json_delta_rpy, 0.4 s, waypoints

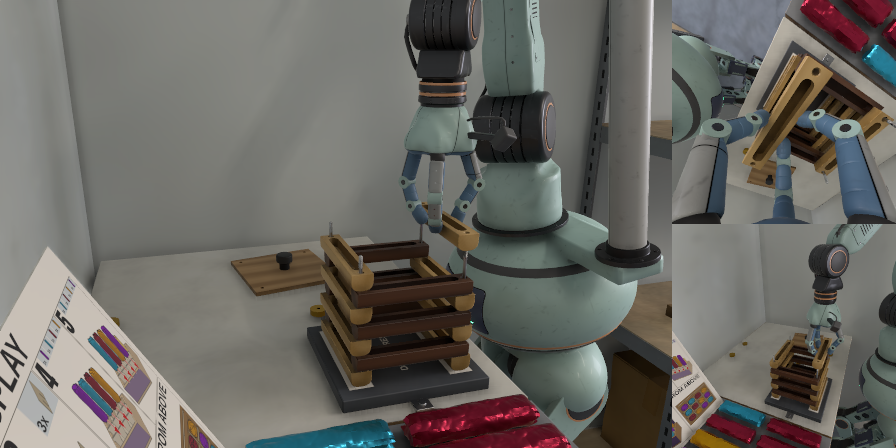R 200 196 210, -1 0 -100, 100 0 -1, 34, tips 0 -27 147, 20 12 146, -21 12 147. Base. Camera 537 885 444, -26 -92 -31, -96 27 0

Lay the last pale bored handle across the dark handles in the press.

{"arm": {"position": {"x": 0.2, "y": 0.2, "z": -25.4}, "grip": 0.14, "thumb": {"thumb_x": 0.0, "thumb_y": 17.5, "thumb_z": -7.4}, "index": {"index_x": -5.4, "index_y": -12.2, "index_z": -4.6}, "middle": {"middle_x": 4.3, "middle_y": -11.0, "middle_z": -3.8}}}
